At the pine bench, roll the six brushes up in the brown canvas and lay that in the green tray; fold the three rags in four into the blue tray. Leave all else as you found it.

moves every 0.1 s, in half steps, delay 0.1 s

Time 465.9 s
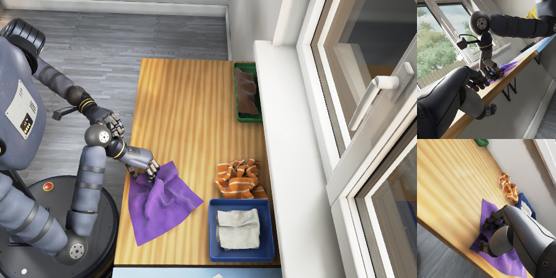C553 R458766412505599484599497514031t513523624i520566625m504570625r488564622l472566609e418754345 L428767443555564446454577545045t515483624i521424625m504424625r487423621l473421609e328738524

R492510535498520500500
R492508535500522500500
R493510531500522502500
R491510531500520502500
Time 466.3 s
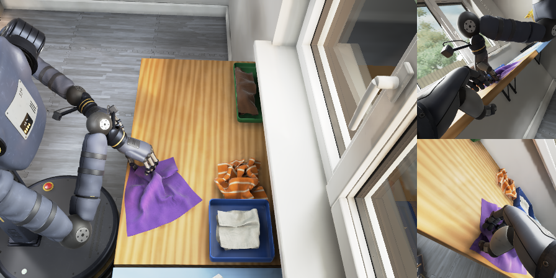C553 R457766419503599483600497499030t512524624i520567625m504570625r488564622l472566609e415757358 L428767443555564446454577545045t515483624i521424625m504424625r487423621l473421609e328738524

R491510529498518500500e423524589
R496510517498512500500
hold
hold
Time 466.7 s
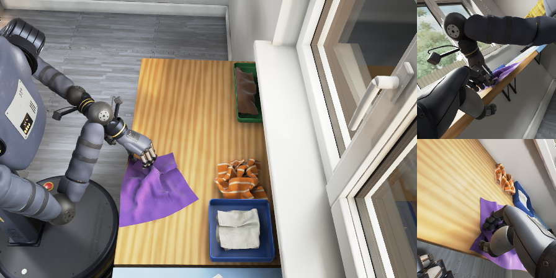C553 R456766425500599483599497486030t513524624i520567625m504570625r488564622l472566609e401763376 L428767443555564446454577545045t515483624i521424625m504424625r487423621l473421609e328738524

hold
R500502500500498500500
R502494498500496498500t502498501i501502501m500501500r500502500l500502500
R504482496502492496500t502494501i501507501m500506500r500510500l500510500
